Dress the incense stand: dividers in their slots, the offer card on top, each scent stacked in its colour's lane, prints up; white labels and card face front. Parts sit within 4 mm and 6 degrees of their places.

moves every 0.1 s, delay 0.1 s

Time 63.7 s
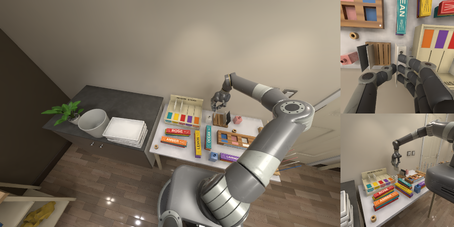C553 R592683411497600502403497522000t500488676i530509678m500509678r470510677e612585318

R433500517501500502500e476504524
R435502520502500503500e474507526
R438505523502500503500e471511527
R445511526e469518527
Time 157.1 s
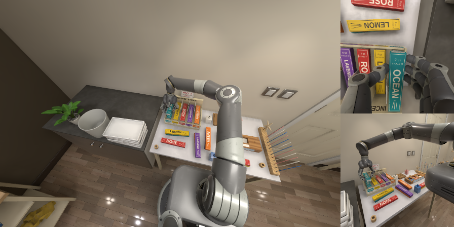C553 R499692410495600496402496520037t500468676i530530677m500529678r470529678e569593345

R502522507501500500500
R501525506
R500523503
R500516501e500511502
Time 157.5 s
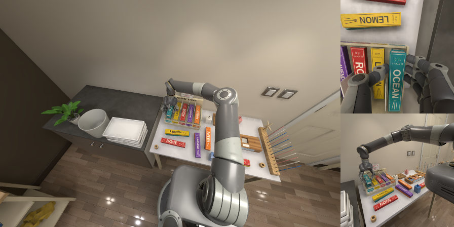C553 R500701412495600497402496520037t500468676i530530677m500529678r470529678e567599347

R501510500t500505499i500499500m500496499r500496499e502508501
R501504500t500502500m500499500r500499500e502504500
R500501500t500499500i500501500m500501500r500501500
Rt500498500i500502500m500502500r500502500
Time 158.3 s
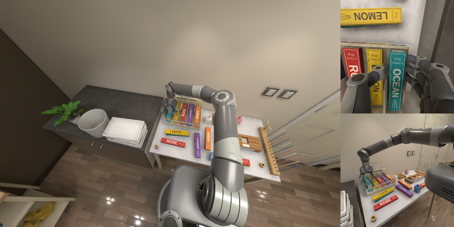C553 R500705412495600497402496520045t500465676i530533678m500533678r470533678e567602347

Rt500499500i500500501
hold
Ri500501500
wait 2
R500498500
R500494499500501500500
R500490497500503500500t500496500i500504500m500504500r500504500
R501485490500509500500
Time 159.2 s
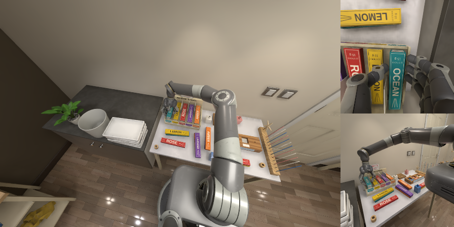C553 R500704412495600497402495522045t500465676i530533678m500533678r470533678e567601347

R501484483500516500500
R501489475500524500500e519485491
R501494469500530501500e522486490
R500497466500532501500e521488490
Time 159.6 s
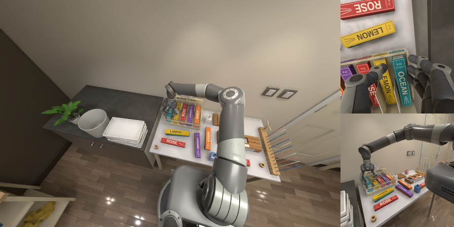C553 R500698403494600499413495549052t500461676i530537678m500537678r470537678e573594344

R500499466500533501500
R500501466500533501500
R500504468500533501500
R501507470499533501500e510495494
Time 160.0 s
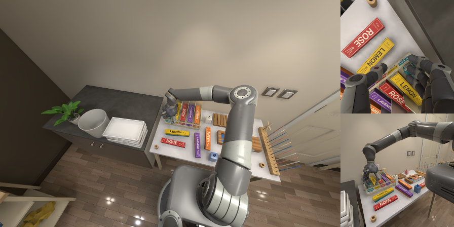C553 R500699387493600504453493588052t500461676i530537678m500537678r470537678e582587339

R500511473499533501500e507500497
R500519476500533500500e502505501
R500522480500529500500e500509503
R500520487500521500500
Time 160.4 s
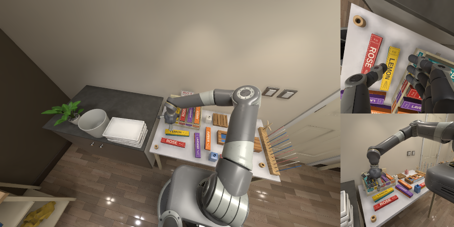C553 R500706376496600507500493600052t500461676i530537678m500537678r470537678e584589339

R500514494500512500500
R500507498500505500500
R500502499
hold
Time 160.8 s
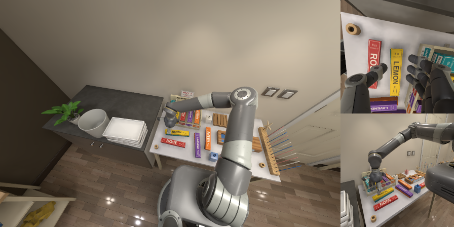C553 R500710374497600508511493599052t500461676i530537678m500537678r470537678e583591340

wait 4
R500503500
R500509500
R501521501500501500500
R501531502
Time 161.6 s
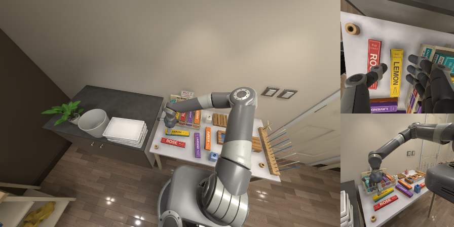C553 R500713374497600508511493599052t500461676i530537678m500537678r470537678e582594341

R500529501e498521506
R500521500t500505500i500496500m500495500r500495500
R501512500i500495500r500494500
R500504500t500505500i500495500m500495500r500494500
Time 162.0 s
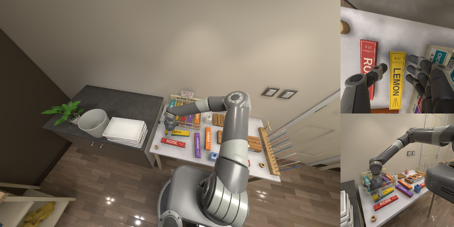C553 R501723375497600507512493599051t500462676i530536678m500536678r470536678e581600343

Rt500505500i500495500m500495500r500494500
R500500500t500505500i500495500m500495500
R500500500t500503499i500499500m500499500r500498499
Rt500505498m500499499r500498499
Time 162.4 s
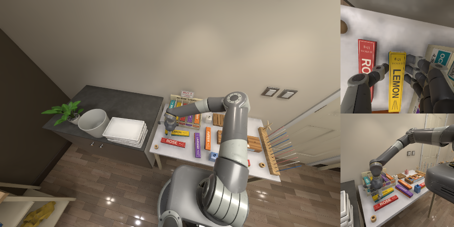C553 R501725375497600508512493599039t500467676i530530678m500530678r470529679e581601343

Rt500508498i500498499m500498499r500497499
R500499500m500497499r500496499
R500496500i500496499m500496499r500495499
R500487500t500507498m500495499
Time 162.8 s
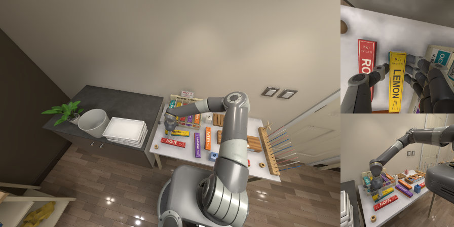C553 R501724375497600508512493599038t500469676i530530678m500530678r470529678e581600343

R500478500
R501471500r500495499
R501469499e506482493
R500478500
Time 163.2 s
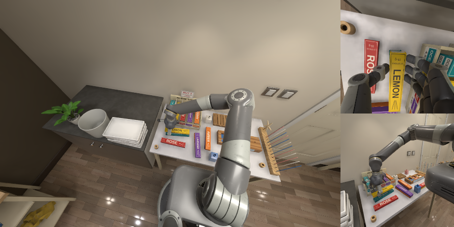C553 R501714375497600508512492599037t500469676i530530678m500529678r470529678e582594341

R500490500
hold
hold
R500500500
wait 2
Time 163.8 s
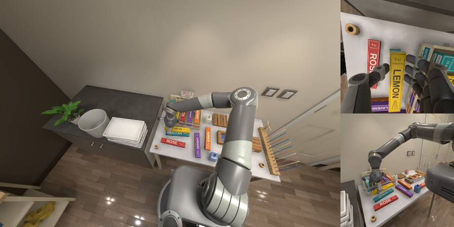C553 R501710375497600508512493599037t500469676i530530678m500529678r470529678e583591340

hold
R500499500500499500500
R500496500500497500500
R501487500500490500500
R501477500500482500500
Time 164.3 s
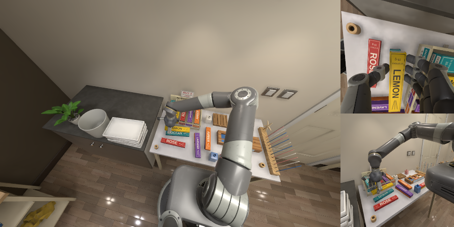C553 R501707375496600507504493600037t500469676i530530678m500529678r470529678e584589339

R501469502500474500500e503474489
R502464505500468501500e502471487
R506470512500466501500e505481489
R510480520500466500500e507495494
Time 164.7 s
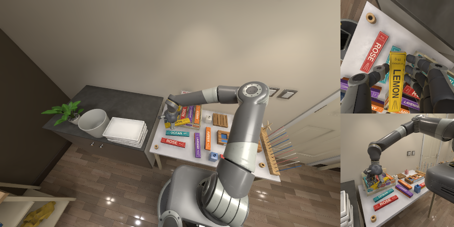C553 R502694377492600506466492594037t500469676i530530678m500529678r470529678e585580335

R513488526500468500500e506505499
R514494530500469500500e504510503
R515498533500469500500
R516500534500469500500
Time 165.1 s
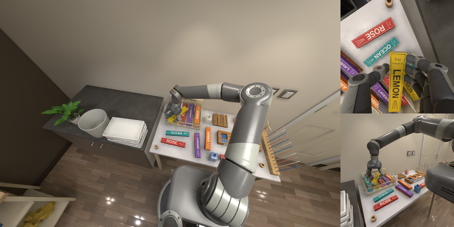C553 R507690388490600501426492566037t500469676i530530678m500529678r470529678e587581334

R517501535500470500500
R515502532500473500500
R511503525501479500500e494514508
R507502516501487500500
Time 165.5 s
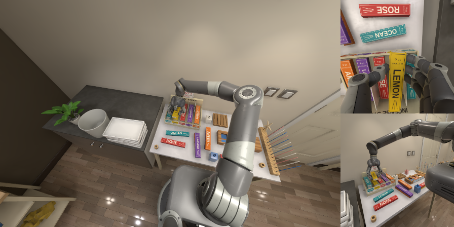C553 R514691404490599496404491526037t500469676i530530678m500529678r470529678e584588338

R504501507501494500500
R501500502
hold
hold
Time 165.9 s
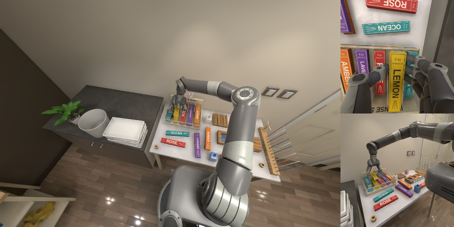C553 R515691406490599496403491521037t500469676i530530678m500529678r470529678e584589339

R500500500
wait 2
R500502501
R501505502499500500500
R503514505499500501500
R504522507499500501500
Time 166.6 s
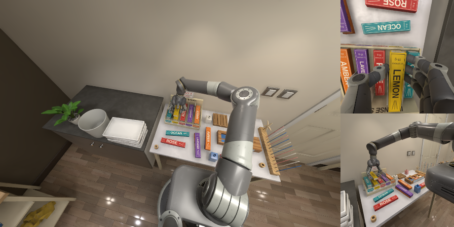C553 R515693407490599496403491521037t500469676i530530678m500529678r470529678e583592340

R503523506499500501500
R500520504
R499515501
R499510500t500505498m500497499r500496499
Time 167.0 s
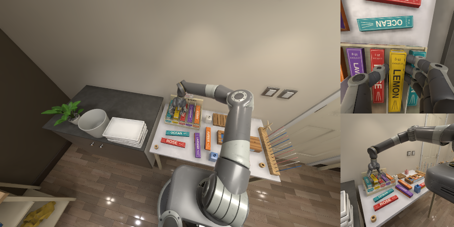C553 R516702409489599494403490521037t500469676i530530678m500529678r470529678e582597341

R500504501t500502500i500499500m500499500r500499500
R500501500t500499500i500501500m500501500r500501500
Rt500498500i500503500m500502500r500502500
R500500500t500498500i500503500m500503500r500503500
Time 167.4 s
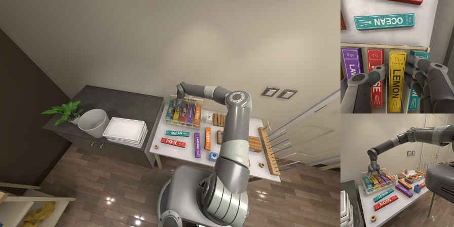C553 R516705409489599495403490521039t500467676i530530678m500530678r470530678e582598342

hold
Ri500501500m500501500r500502500
Rt500499500
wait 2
R500499500
R500498500
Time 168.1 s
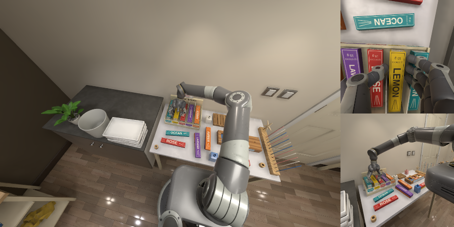C553 R516705409489599495403490521044t500465676i530533678m500532678r470533678e582598342

R501494499e503500499
R504489496500501500500t500496500i500503500m500504500r500504500
R513487488500506500500
R522487478500511500500i500503500
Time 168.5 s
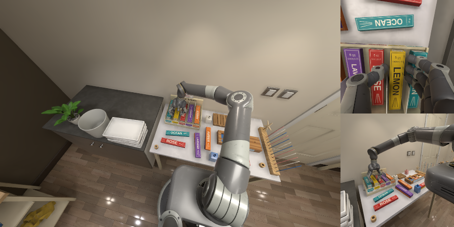C553 R517701408489599495403490523047t500464676i530534678m500534678r470535678e586595339

R534493467500516500500
R543499459500520500500e545482467
R547503454499523500500e547484461
R548505452499524499500e542483458
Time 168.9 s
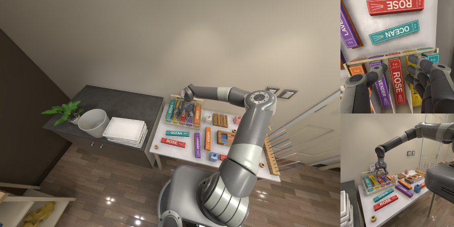C553 R533699392488599499413490548051t500462676i530536678m500536678r470537678e604587325

R549506452499524499500e538484456
R549506452499524500500e535484453
R549506452499524500500e529484452
R548506452499524499500e526485450
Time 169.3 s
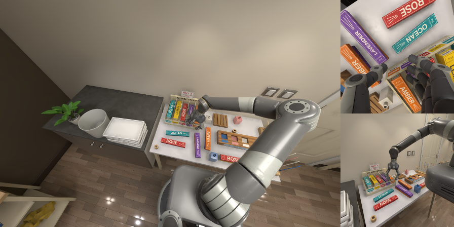C553 R555702371489599503436491577052t500462676i530536678m500536678r470537678e620579304

R548505453499524499500e522486449
R548505453499523499500e518487448
R549506452499523499500e515488446
R548506453499524499500e511488446
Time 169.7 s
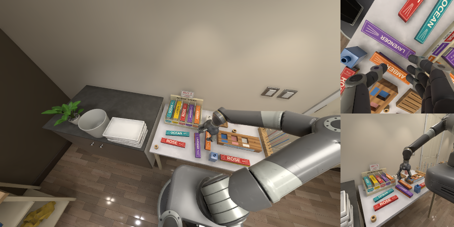C553 R577704350492599506468491594052t500462676i530536678m500536678r470537678e629573280

R548506453499524499500e507489446
R548506453499523499500e503491446
R545507456499522499500e501493451
R540507461499520499500
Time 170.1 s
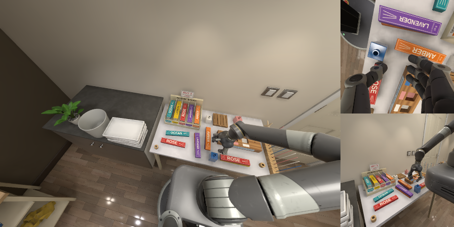C553 R596706332495600508500492600052t500462676i530536678m500536678r470537678e631570261

R528507473499514499500
R516506484499508500500
R508504493499504500500
R503502498
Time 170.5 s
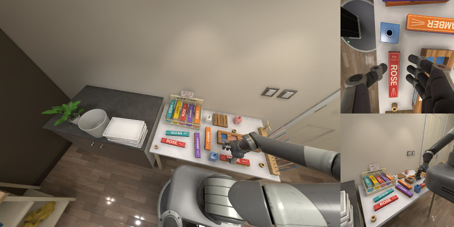C553 R610710318497600508523493597052t500462676i530536678m500536678r470537678e631569247

hold
hold
hold
hold
